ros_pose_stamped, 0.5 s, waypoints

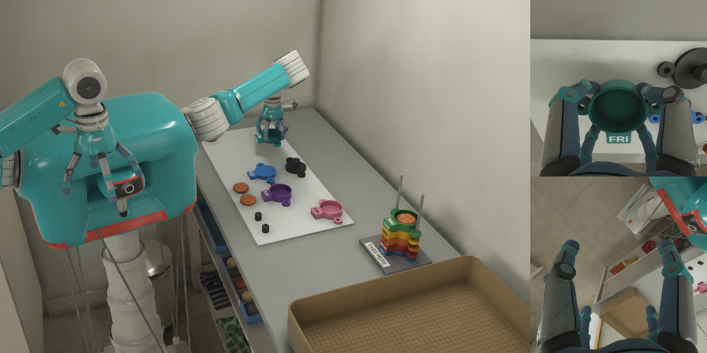R 345 -78 1313, 0 0 -100, 0 100 0, 126, tips 0 -73 123, 72 0 123, 0 72 123, -72 0 123. L -272 650 943, 0 0 -100, 79 61 0, 70, tips 0 41 123, 41 0 123, 0 -43 123, -42 0 123. Base. Camera 1330 -237 1925, -74 40 -54, 47 88 0
right_pose: {position: {x: 0.3449, y: -0.0779, z: 1.3132}, orientation: {x: 0.000, y: -1.000, z: 0.000, w: 0.000}}
right_gripper: {position: 0.1261}
right_thumb: {thumb_x: 0.0000, thumb_y: -0.0726, thumb_z: 0.1232}
right_index: {index_x: 0.0724, index_y: 0.0000, index_z: 0.1233}
right_middle: {middle_x: 0.0000, middle_y: 0.0724, middle_z: 0.1233}
right_ring: {ring_x: -0.0724, ring_y: 0.0000, ring_z: 0.1233}
left_pose: {position: {x: -0.2722, y: 0.6504, z: 0.9426}, orientation: {x: -0.440, y: -0.898, z: 0.000, w: 0.001}}
left_gripper: {position: 0.0699}
left_thumb: {thumb_x: 0.0000, thumb_y: 0.0405, thumb_z: 0.1228}
left_index: {index_x: 0.0415, index_y: 0.0000, index_z: 0.1230}
left_middle: {middle_x: 0.0000, middle_y: -0.0427, middle_z: 0.1232}
left_ring: {ring_x: -0.0417, ring_y: 0.0000, ring_z: 0.1229}
base: {forward: 0.0000, left: 0.0000, turn_left: 0.000}

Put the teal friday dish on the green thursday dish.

right_pose: {position: {x: 0.3454, y: -0.0779, z: 1.3131}, orientation: {x: 0.000, y: -1.000, z: 0.000, w: 0.001}}
left_pose: {position: {x: -0.0935, y: 0.6543, z: 1.0140}, orientation: {x: -0.444, y: -0.896, z: 0.000, w: 0.001}}
left_gripper: {position: 0.0549}
left_thumb: {thumb_x: 0.0000, thumb_y: 0.0203, thumb_z: 0.1173}
left_index: {index_x: 0.0119, index_y: 0.0000, index_z: 0.1145}
left_middle: {middle_x: 0.0000, middle_y: -0.0126, middle_z: 0.1144}
left_ring: {ring_x: -0.0128, ring_y: 0.0000, ring_z: 0.1143}
base: {forward: 0.0002, left: 0.0000, turn_left: 0.000}
